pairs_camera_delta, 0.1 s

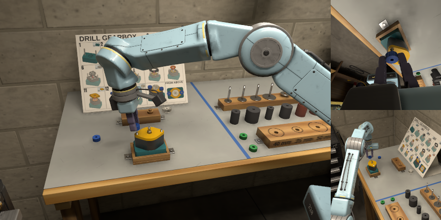R -88 43 696, 14 87 48, 13 -49 86, 23. Base. Camera 506, 1 -87 -50

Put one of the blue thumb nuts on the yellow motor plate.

position x=+4 y=+5 z=+4 rotation rx=-0.1 ry=+0.1 rz=-0.3 grip=-23
